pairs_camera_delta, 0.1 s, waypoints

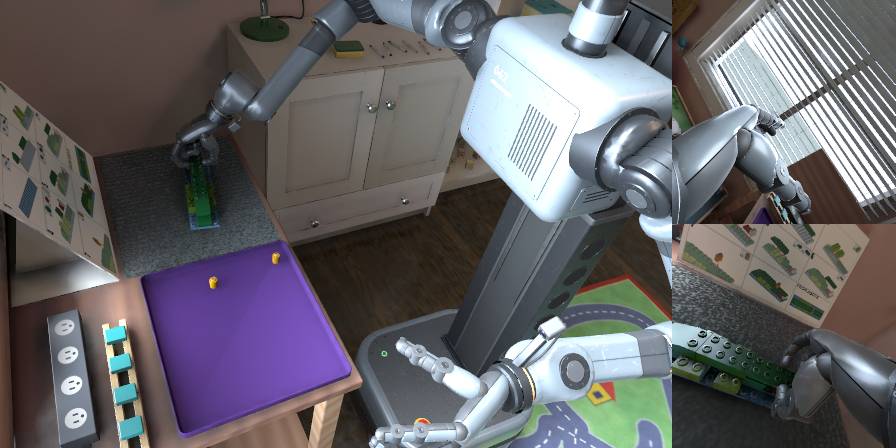R -340 -142 1257, -9 77 64, -99 1 -15, 14, tips 17 25 107, 26 66 110, 6 44 66, -13 42 58. L 71 196 606, -95 -28 11, 28 -71 65, 96, tips 17 13 122, 29 -106 123, 6 -107 125, -18 -107 121. Base. Camera 849, 10 -71 -70

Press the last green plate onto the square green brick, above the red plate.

R: position x=+0 y=+0 z=+0 rotation rx=-0.4 ry=-1.0 rz=+1.5 grip=-4 thumb thumb_x=+1 thumb_y=+1 thumb_z=+0 index index_x=+0 index_y=-5 index_z=-2 middle middle_x=+0 middle_y=+0 middle_z=+0 ring ring_x=+0 ring_y=-1 ring_z=+1 | L: position x=+1 y=+0 z=+0 rotation rx=-0.5 ry=+0.4 rz=+0.3 | base forward=+0 left=+0 turn_left=+0.0
